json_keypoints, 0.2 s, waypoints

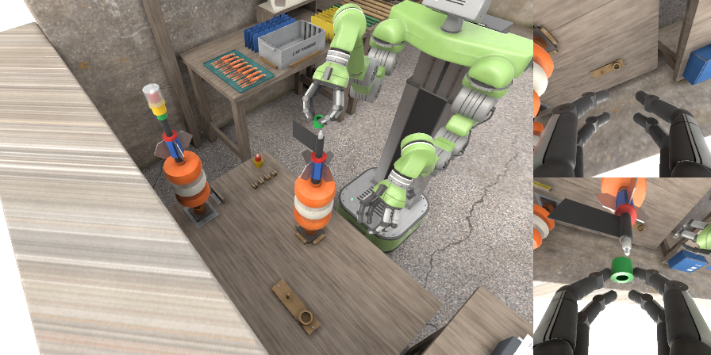R 665 -3 667, 56 20 -80, -34 94 0, 26, tips 18 -21 147, 18 22 147, -18 17 146, -18 -16 146. L 682 259 430, 56 6 -83, 31 91 27, 35, tips 18 26 147, 18 -25 147, -18 -25 146, -18 25 146. Base. Camera 1180 459 1235, -36 -52 -77, -78 62 -6
{"right": {"points": [597.7, -27.5, 762.7, 673.1, -24.8, 666.6, 657.2, 18.7, 666.4], "thumb": [18.5, -20.7, 146.9], "index": [18.4, 21.7, 147.0], "middle": [-18.4, 16.5, 145.9], "ring": [-18.4, -15.7, 146.0]}, "left": {"points": [615.0, 252.5, 529.0, 690.8, 284.4, 437.4, 673.4, 234.2, 422.2], "thumb": [18.2, 25.8, 146.7], "index": [18.4, -25.5, 146.7], "middle": [-18.4, -25.2, 146.4], "ring": [-18.4, 25.2, 146.4]}, "base": [0.0, 0.0, 0.000]}

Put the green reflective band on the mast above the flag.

{"right": {"points": [594.3, -21.3, 760.3, 666.6, -11.0, 663.8, 656.1, 17.8, 663.9], "thumb": [18.4, -17.6, 146.0], "index": [18.4, 15.7, 145.0], "middle": [-18.4, 14.6, 144.9], "ring": [-18.4, -13.8, 145.0]}, "left": {"points": [615.6, 251.1, 528.7, 691.2, 282.7, 436.9, 674.0, 233.2, 421.9], "index": [18.4, -26.4, 145.9], "middle": [-18.4, -25.1, 146.3], "ring": [-18.4, 24.0, 146.6]}, "base": [0.2, -0.1, 0.000]}
